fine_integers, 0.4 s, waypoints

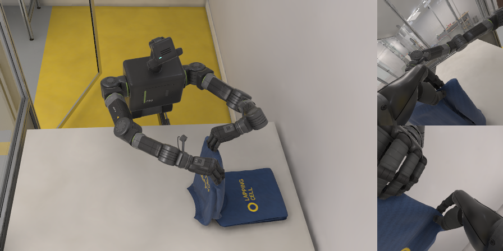R 747 69 1129, 35 54 -76, 42 64 64, 3, tips 18 35 125, 22 53 127, 9 53 128, -13 48 122, -28 49 110. L 590 97 1130, -3 -35 -94, 8 93 -35, 2, tips 15 -34 124, 22 -52 126, 3 -51 126, -12 -48 121, -27 -49 109. Base. Camera 1511 -432 2465, -59 27 -76, 32 94 8
74717,6895,112854,7873,26682,9752,316,1782,3501,12460,2196,5316,12652,925,5317,12800,-1296,4779,12222,-2804,4906,10955,59000,9665,112992,-1363,-30753,5582,213,1542,-3446,12433,2189,-5203,12619,344,-5114,12562,-1224,-4765,12100,-2738,-4906,10910,0,0,0

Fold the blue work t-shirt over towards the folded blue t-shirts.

74829,7072,112741,7877,26665,9767,45,1957,7044,10775,1881,2951,11561,500,3896,11996,-1280,4740,12190,-2755,4947,10953,59059,9841,112879,-1379,-30822,5430,0,1914,-6953,10751,1852,-3057,11617,475,-4078,11976,-1149,-4477,11996,-2741,-4968,10918,-8,-7,4
